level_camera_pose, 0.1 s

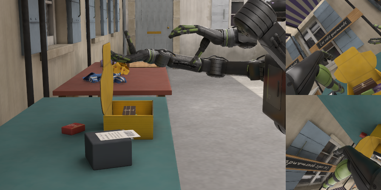R -109 83 1679, -60 -75 -28, -66 66 -36, 96, tips 15 -12 123, 21 101 126, 4 107 125, -13 107 122, -27 101 104. L 137 91 1370, -79 61 1, 61 79 -1, 96, tips 15 12 123, 21 -106 124, 4 -106 126, -13 -107 121, -29 -104 102. Base. Camera 390, 0 18 98, 100 1 0
R473521670440425472434566464096t500500500i500500500m500500500r500500500l500500500 L534523593421561501561579499096t500500500i500500500m500500500r500500500l500500500 B500500500

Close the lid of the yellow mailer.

R470524675424435502454552428096i500504498l500503498 Ll501500500
